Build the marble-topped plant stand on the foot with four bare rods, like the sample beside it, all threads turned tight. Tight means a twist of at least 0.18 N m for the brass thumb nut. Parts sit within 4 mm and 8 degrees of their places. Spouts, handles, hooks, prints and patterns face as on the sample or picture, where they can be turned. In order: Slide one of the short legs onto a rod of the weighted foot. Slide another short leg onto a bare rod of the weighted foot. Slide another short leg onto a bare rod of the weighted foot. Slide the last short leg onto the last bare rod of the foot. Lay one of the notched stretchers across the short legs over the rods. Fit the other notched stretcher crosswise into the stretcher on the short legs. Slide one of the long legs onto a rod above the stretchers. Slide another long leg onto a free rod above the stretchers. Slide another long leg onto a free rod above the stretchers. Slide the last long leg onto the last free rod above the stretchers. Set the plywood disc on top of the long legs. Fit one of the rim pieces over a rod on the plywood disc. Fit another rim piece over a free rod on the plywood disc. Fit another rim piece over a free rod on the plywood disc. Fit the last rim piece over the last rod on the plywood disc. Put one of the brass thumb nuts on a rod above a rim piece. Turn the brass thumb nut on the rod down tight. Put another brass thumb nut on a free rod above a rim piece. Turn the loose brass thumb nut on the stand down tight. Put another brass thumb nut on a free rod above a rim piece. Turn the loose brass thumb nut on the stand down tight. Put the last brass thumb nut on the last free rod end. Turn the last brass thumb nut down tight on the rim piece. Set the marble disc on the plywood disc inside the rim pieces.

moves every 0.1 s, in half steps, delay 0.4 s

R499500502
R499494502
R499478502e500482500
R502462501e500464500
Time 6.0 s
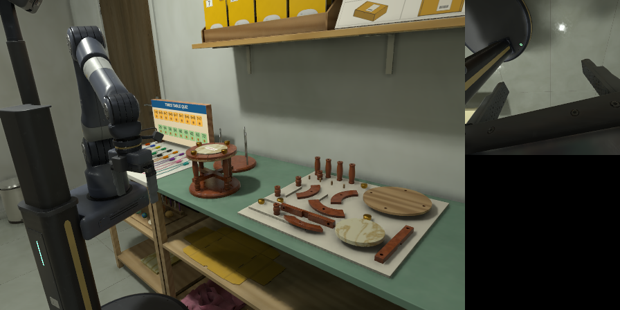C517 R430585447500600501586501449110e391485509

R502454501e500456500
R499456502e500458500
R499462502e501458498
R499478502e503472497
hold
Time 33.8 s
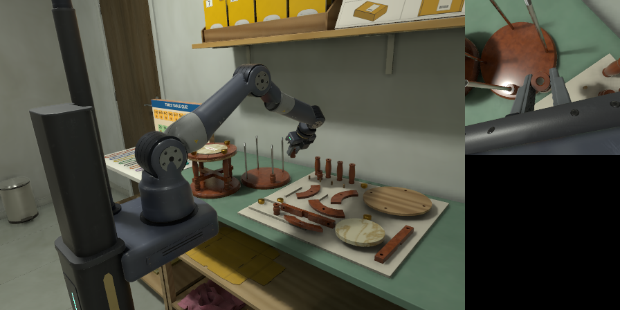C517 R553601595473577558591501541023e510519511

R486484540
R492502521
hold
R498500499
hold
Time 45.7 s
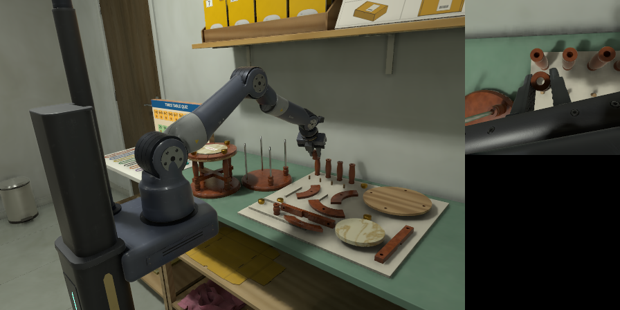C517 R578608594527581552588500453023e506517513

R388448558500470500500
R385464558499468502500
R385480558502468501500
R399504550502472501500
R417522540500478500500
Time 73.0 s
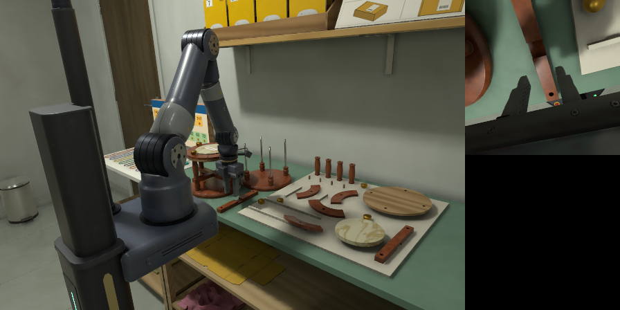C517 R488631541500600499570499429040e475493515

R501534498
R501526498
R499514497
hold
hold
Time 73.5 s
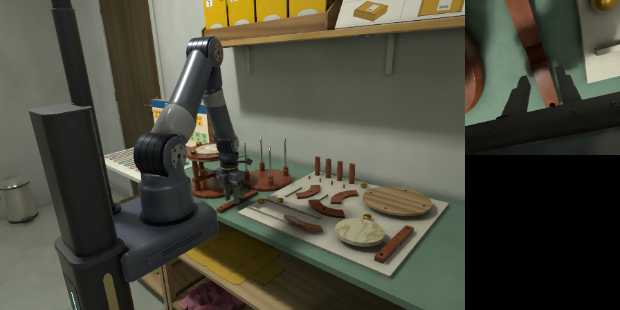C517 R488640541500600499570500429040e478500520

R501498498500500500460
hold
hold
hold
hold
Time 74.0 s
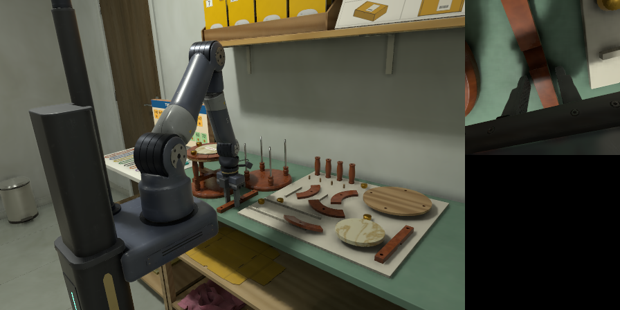C517 R488642541500600499570499429036e479501522

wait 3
R498484499
R502464501
R512436511500492500500
R524414526500484500500
R540402546500474500500
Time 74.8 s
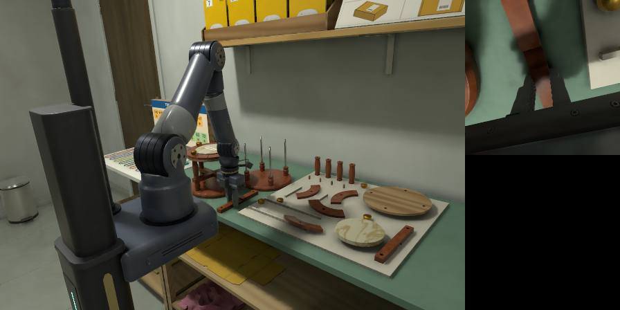C517 R488640541500600499570499429023e478500521

R552404562499466502500
R560412572499460502500
R566418578500458500500
R568424579501456498500
R570428582503454499500
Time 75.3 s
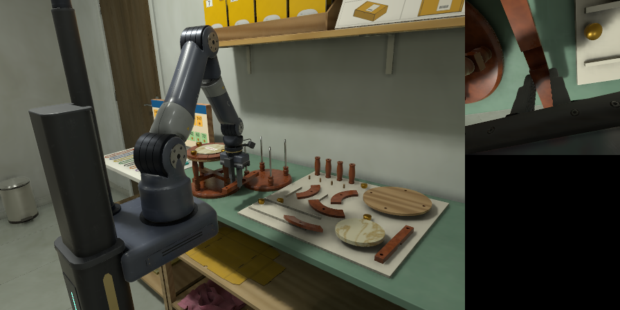C517 R496619551500600499582500443023e475490510

R573434586502452501500
R573442586500452500500
R567454580501456498500
R558466568501462498500
R540486546503474499500
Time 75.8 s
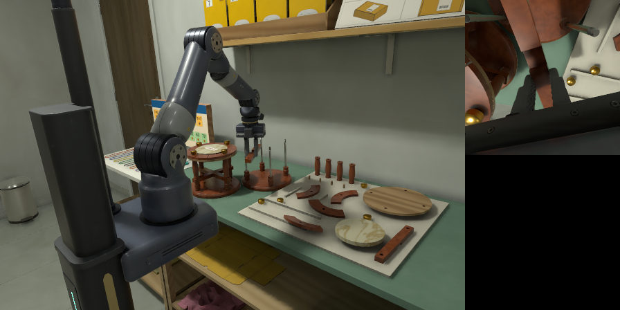C517 R515599573499600499598501482023e479494513

R523502525503484499500
R509504508
hold
hold
hold
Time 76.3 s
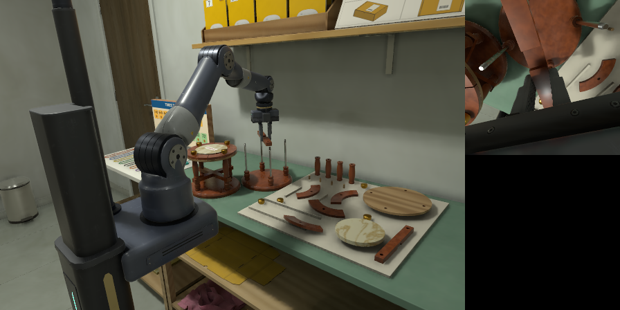C517 R528593589499600499599501512023e486506522

R499500497
R499504497
R499508497
R499508497
R499508497
R499510497
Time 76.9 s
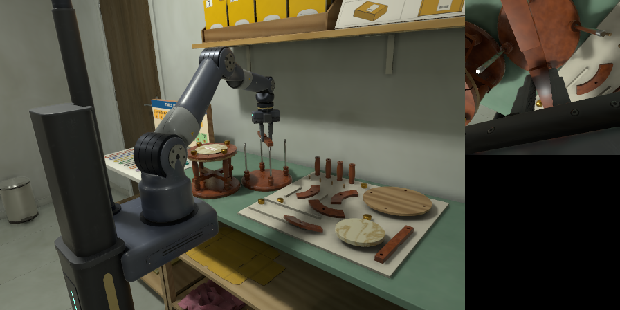C517 R528594589500600500599501512023e486506522

R499510497
R501508498
R501508498
R499510497
R499510497
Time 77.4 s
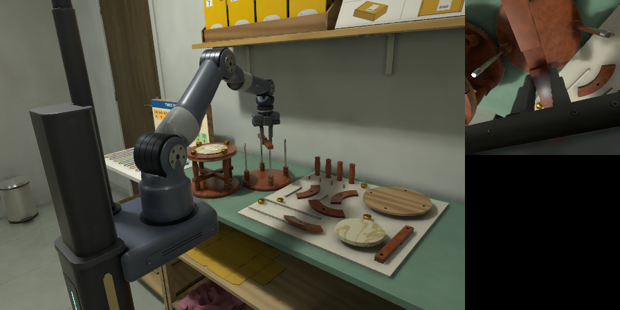C517 R528597589499600499599501512023e487507523

hold
hold
R499498497
hold
R499500497
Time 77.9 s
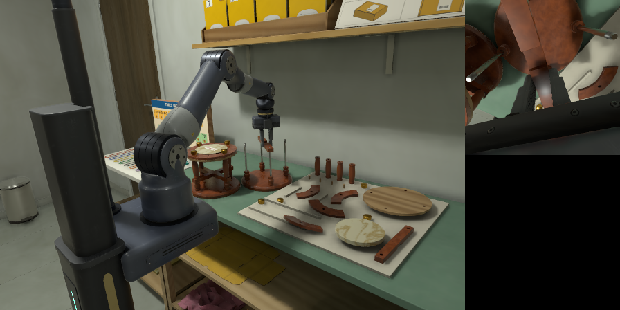C517 R528599589500600500599501512023e487508523

R499514497
R499532497
R501558498
R499578497
R499586497501500498500
R499580497
R499562497
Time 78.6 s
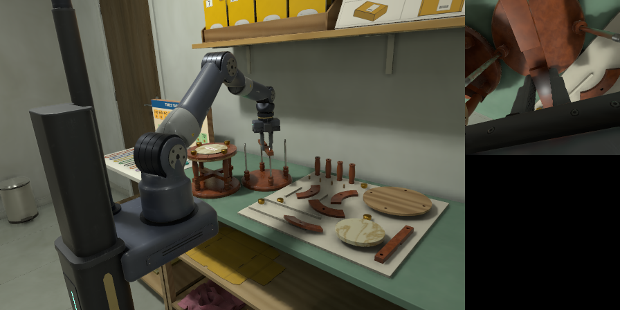C517 R528609589499600499599501512023e488512525

R499542497
R499520497
R499508497500500500515
hold
hold
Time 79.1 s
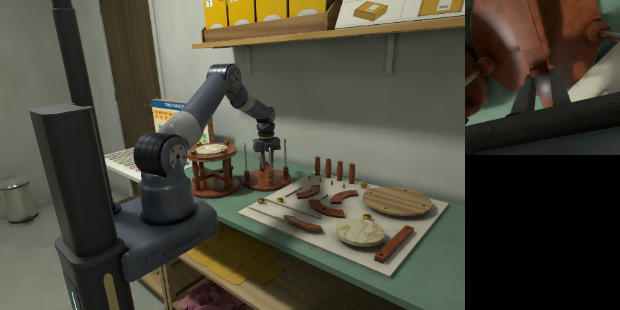C517 R528626589500600500599500512023e491521529

hold
hold
hold
R501480498
R502460497
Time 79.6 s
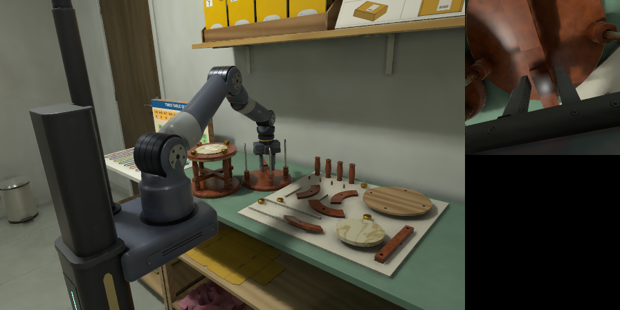C517 R528627589500600499599500512038e491521529

R508430493500502500500
R518406485500504500500
R540396467500508500500
R559400451500512500500
R574416436500516500500
R584430426500518500500
R591450419499520502500
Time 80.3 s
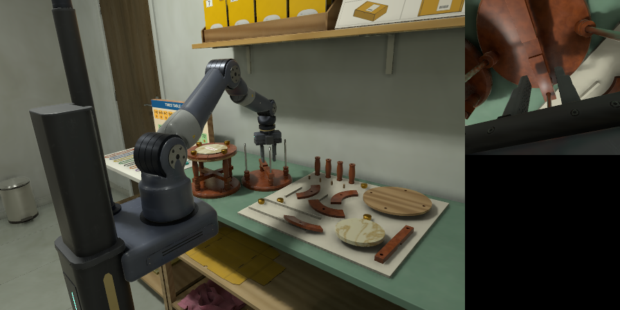C517 R531610587500600500599500510038e490511523

R592464412499522502503
R591476407500522500500
R589484402501522498500
R586492400500524500500
R583498396498524499500
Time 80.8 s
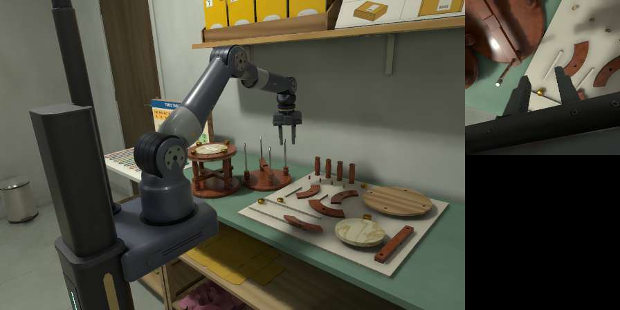C517 R553592569499600499600501494038e499505511

R579508396498524499500
R574514393500522500500
R570518391500522500500
R567520389500524500500
R561526387498524499500
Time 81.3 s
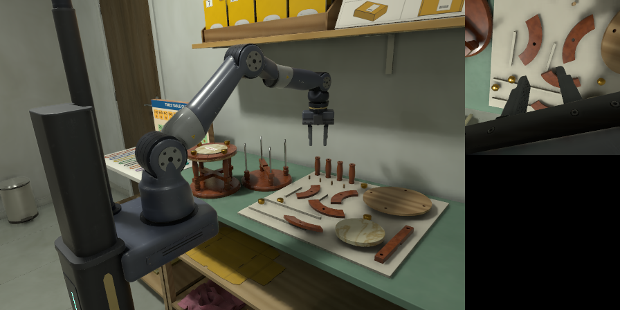C517 R577589543500600500596500472041e510507498

R557532385498522499500
R552538387501522498500
R548542385501522498500
R544544384500522500500
R537550388498522499500
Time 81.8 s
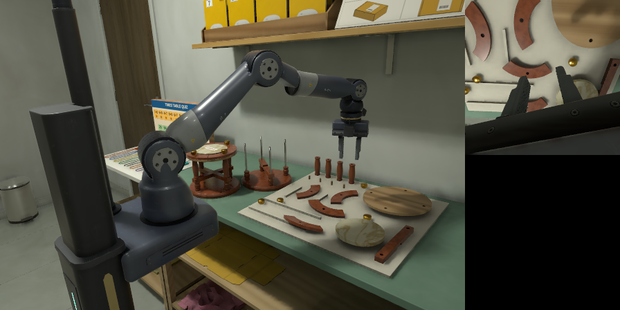C517 R595596513499600500588501452041e521513484

R533560387498520499500
R527566393500518500500
R521574408500516500500
R514576427498514499500
R509562457498508499500
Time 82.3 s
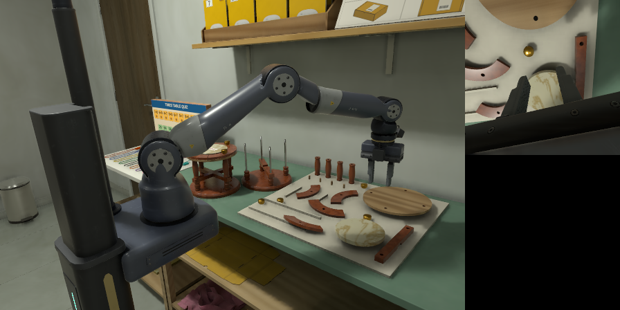C517 R608608482499600500576501435041e530524469

R502542480
R499518495
R498504499
hold
hold
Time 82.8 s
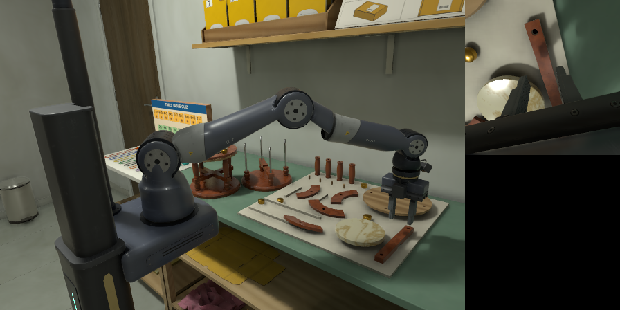C517 R613628463499600500568501427041e535537461

hold
hold
R497496501
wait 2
R497498501
hold
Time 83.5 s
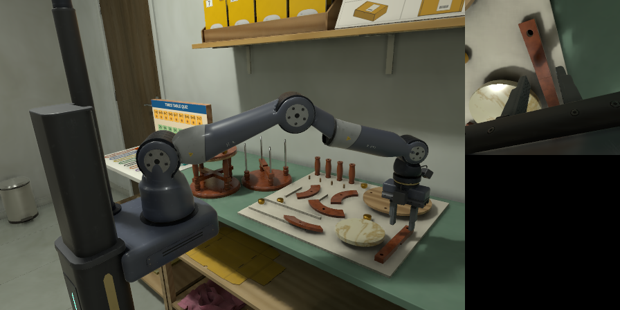C517 R613629463499600500568501427041e535538461

hold
R496514500
R496530500501502498500
R497538501
R498536499500500500500
R497534501
R498526499
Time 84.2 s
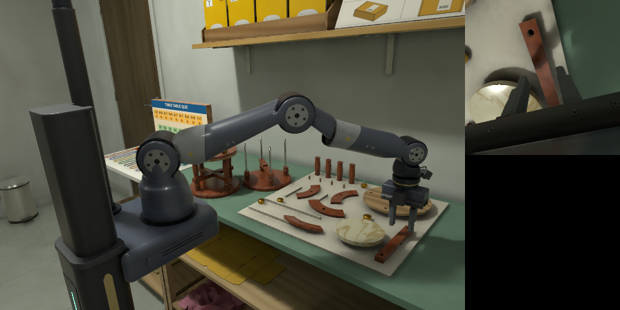C517 R612632463499600500568500427041e535539461

R497514501
R498502499
hold
R498498499500500500460
hold
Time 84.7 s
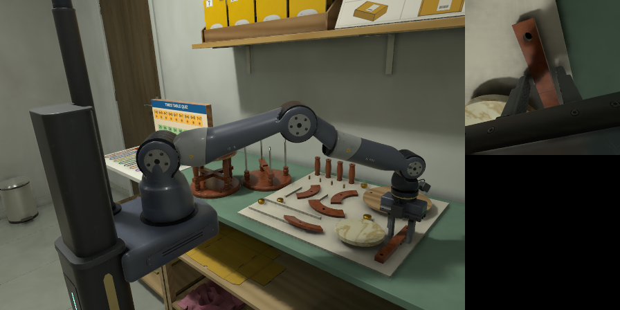C517 R612640463499600500568501427041e536544461

hold
hold
hold
hold
hold
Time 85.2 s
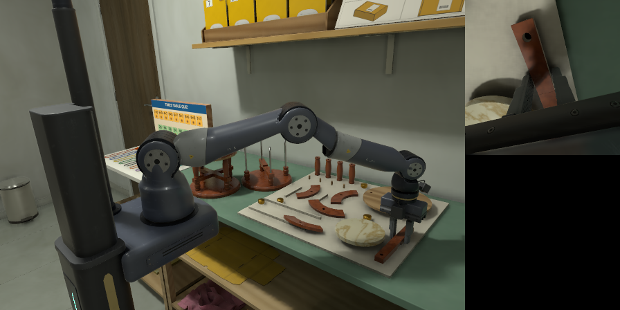C517 R612640463499600500568501427024e536545461

hold
R497480501
R496462502
R488436516500502500500
R477422535500506500500
R463414564500508500500
R449422584500510500500
R442432596500512500500
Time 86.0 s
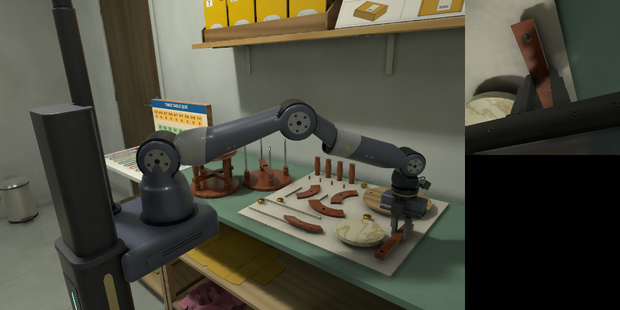C517 R612635463499600500568501426023e535538462

R439442601500514500500
R438448607502514501500
R438454607502514501500
R437458609499514502500
R435462608499514502500
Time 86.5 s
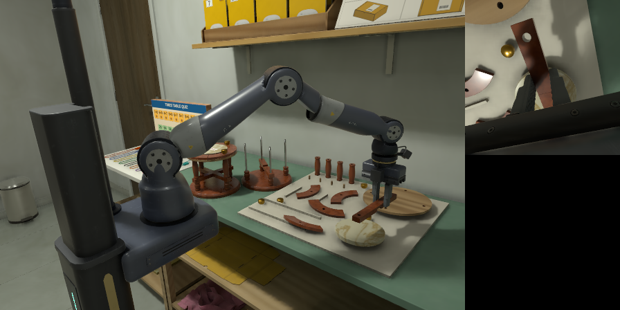C517 R600615484500600500561500421023e525515473

R435466608502514501500
R435468608502514501500
R436470611500514500500
R435472613500516500500
R436474611502516501500
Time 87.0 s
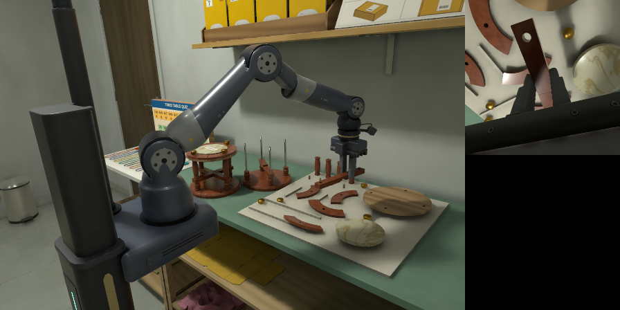C517 R584604513499600499549500413023e513504487

R437474609502514501500
R434476610500514500500
R434480610500514500500
R436482611502514501500
R436484611502514501500
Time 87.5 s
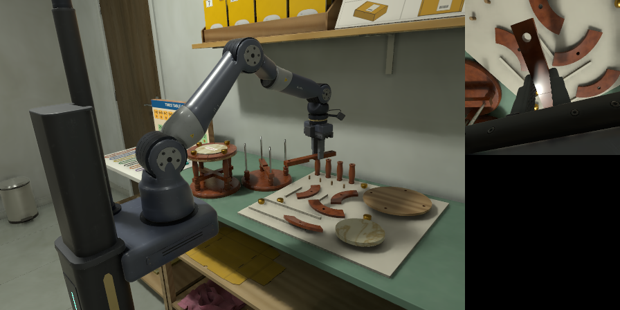C517 R567596543499600499536500407023e503502501

R436486611500516500500
R436490611501516498500
R440496604503514499500
R448500590502512501500
R463506564502508501500
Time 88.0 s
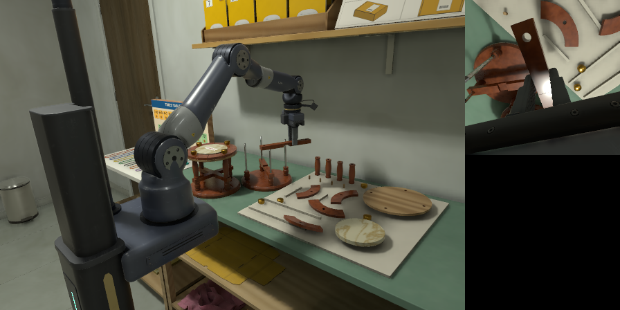C517 R549592574499600499523499403023e495507516

R476510537
R490506513500502500500
hold
hold
hold
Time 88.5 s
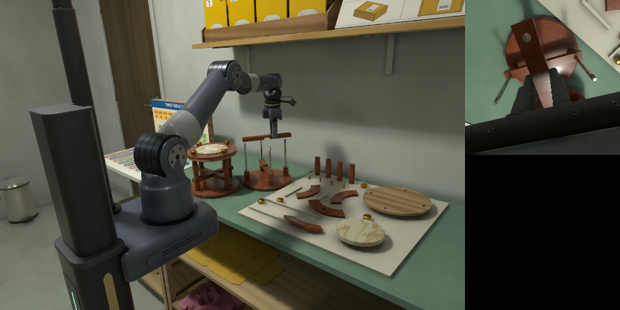C517 R535592598500600499513499401023e491519528

hold
hold
R503498495
hold
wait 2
R499500497
